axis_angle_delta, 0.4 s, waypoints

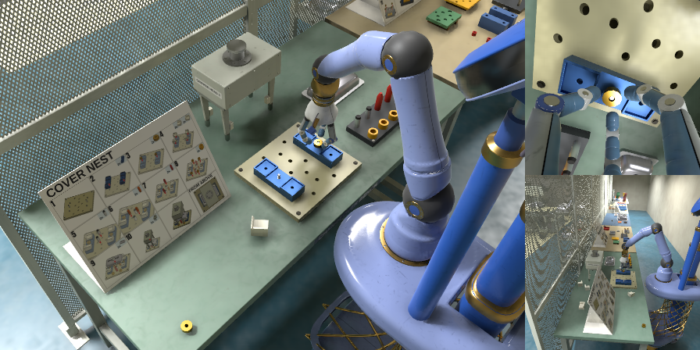R 444 -93 70, 0 0 -100, 99 -14 0, 35, tips 0 -26 146, 22 13 147, -22 13 146. Base. Camera -164 778 1146, 45 -47 -76, -72 -69 0

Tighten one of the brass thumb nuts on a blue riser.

position: -0.1 -0.1 0.0; rotation: 0.00 0.00 1.00 53.7; gripper: 3.5; thumb: 0.0 0.0 0.1; index: 0.0 0.0 0.0; middle: 0.0 0.1 0.0
base: 0.0 0.0 0.0
